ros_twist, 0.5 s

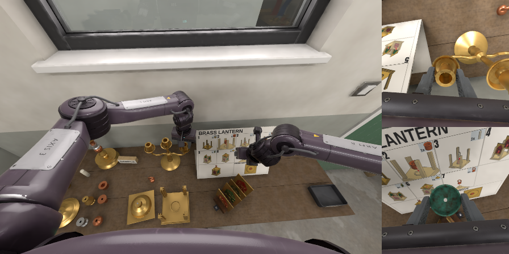R 451 -236 1035, 46 -2 -89, -4 -100 0, 57. L 522 43 991, 0 0 -100, 13 99 0, 39. Base. Camera 134 0 1605, 64 2 -77, 2 -100 0

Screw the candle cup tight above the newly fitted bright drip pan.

right_twist: {linear: {x: 0.000, y: 0.000, z: 0.000}, angular: {x: 0.00, y: 0.00, z: 0.00}}
right_gripper: {position: 0.044}
left_twist: {linear: {x: 0.001, y: 0.000, z: 0.003}, angular: {x: 0.00, y: -0.01, z: 0.00}}
left_gripper: {position: 0.000}
cmd_vel: {linear: {x: 0.000, y: 0.000}, angular: {z: 0.000}}
